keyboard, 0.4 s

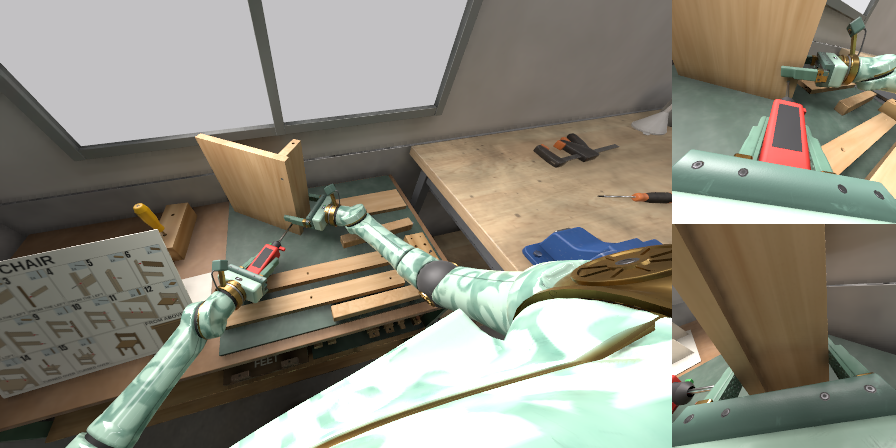R -129 530 510, -90 17 40, 40 -2 92, 95. L -195 553 326, 37 31 87, 92 -3 -38, 42. Base. Head -27 50. Camera 625, 0 77 64, 100 0 0

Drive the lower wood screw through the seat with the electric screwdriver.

R> x40 L> r1 w1 x10
